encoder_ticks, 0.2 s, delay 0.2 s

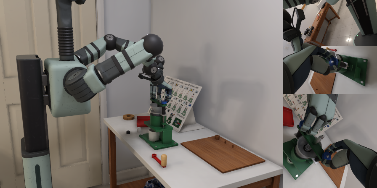R joints 123 20 68 108 62 9 -13, 514 -41 242, -1 1 -100, 98 19 -1, 22, tips 13 22 104, 21 55 105, 5 57 105, -8 35 48. L joints 121 15 42 72 21 -71 -124, 514 73 241, 1 -1 -100, 55 83 0, 22, tips 13 -22 104, 19 -57 105, 5 -56 105, -8 -35 48. Torso joints 709. Base. Camera -132 -1227 609, 39 89 -24, 92 -40 0
3447,2275,2819,3279,2749,2154,1902,22,13,22,104,21,55,105,5,57,105,-8,35,48,3426,2220,2529,2866,2285,1245,633,22,13,-22,104,19,-57,105,5,-56,105,-8,-35,48,709,0,0,2048

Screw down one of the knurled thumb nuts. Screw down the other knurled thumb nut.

3460,2178,2814,3243,2865,2141,2147,7,14,32,102,20,50,104,5,50,103,-8,36,47,3423,2134,2448,2786,2216,1115,526,7,14,-36,100,19,-48,103,5,-51,103,-8,-36,47,709,0,0,2048
